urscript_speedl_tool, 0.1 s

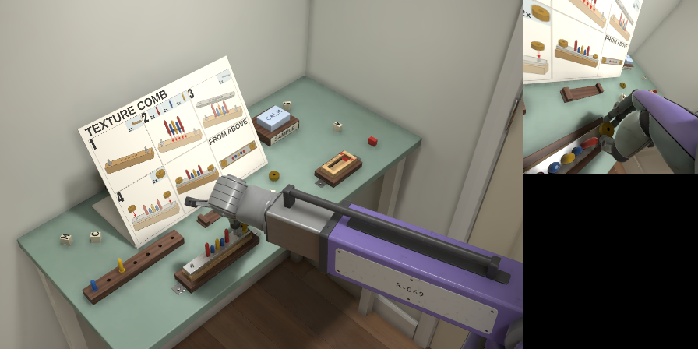R -44 970 884, 0 100 0, 27 0 96, 20, tips 14 29 121, 24 64 123, 6 65 122, -8 28 64, -17 31 56. Base. Camera 1030, 0 68 74, 100 0 0

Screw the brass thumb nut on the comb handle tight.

speedl(in_tool([0.000, 0.000, 0.000, 0.00, 0.00, 0.00]), a=5)
rq_move(239)
set_thumb([-0.001, -0.057, 0.023])
set_index([-0.001, 0.038, 0.010])
set_middle([0.002, 0.020, 0.010])
set_ring([0.000, 0.000, 0.000])
set_little([0.000, 0.000, 0.000])
set_base([0.000, 0.000, 0.00])
